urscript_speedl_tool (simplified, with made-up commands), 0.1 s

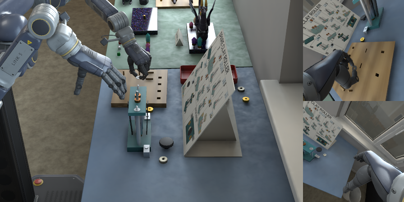R -155 713 1101, 0 100 0, 100 0 -1, 96, tips 15 -12 123, 21 106 124, 4 106 125, -13 107 122, -28 104 102. L -79 1053 1710, 4 100 -2, -70 4 71, 6, tips 18 -31 107, 18 -61 108, 6 -44 65, -10 -41 58, -21 -41 52. Base. Camera 1100, -2 56 83, 100 3 0

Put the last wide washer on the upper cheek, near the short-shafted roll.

right: speedl(in_tool([0.000, 0.000, 0.000, 0.00, 0.00, 0.00]), a=5)
right: rq_move(0)
right: set_thumb([0.000, 0.000, 0.000])
right: set_index([0.000, 0.000, 0.000])
right: set_middle([0.000, 0.000, 0.000])
right: set_ring([0.000, 0.000, 0.000])
right: set_little([0.000, 0.000, 0.000])
left: speedl(in_tool([0.138, -0.121, -0.122, 0.00, 0.00, 0.00]), a=5)
left: rq_move(255)
left: set_thumb([0.000, 0.000, 0.000])
left: set_index([0.000, 0.000, 0.000])
left: set_middle([0.000, 0.000, 0.000])
left: set_ring([-0.009, -0.008, -0.008])
left: set_little([0.000, 0.000, 0.000])
set_base([0.000, 0.000, 0.00])
